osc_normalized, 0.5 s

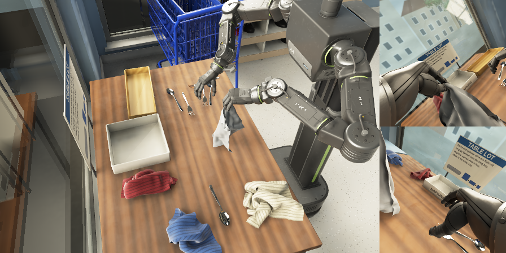R 485 -100 953, 12 28 -95, 97 19 18, 61, tips 13 3 105, 18 76 105, 3 76 105, -11 76 102, -23 77 91. L 469 125 1101, 35 -32 -88, -85 29 -44, 0, tips 11 -40 104, 19 -45 106, 1 -43 106, -11 -39 103, -23 -40 92. Base. Camera 789 919 1906, -14 -66 -74, -97 24 -3

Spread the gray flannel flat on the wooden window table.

[-0.013, 0.113, -0.166, -0.106, 0.123, -0.096, -0.50, 0.000, 0.000, 0.000, 0.000, 0.000, 0.000, 0.000, 0.000, 0.000, 0.000, 0.000, 0.000, 0.000, 0.000, 0.000, 0.014, 0.293, -0.307, -0.003, 0.176, 0.044, 1.00, 0.000, 0.000, 0.000, 0.000, 0.000, 0.000, 0.000, 0.000, 0.000, 0.000, 0.000, 0.000, 0.000, 0.000, 0.000, 0.000, 0.000, 0.000]
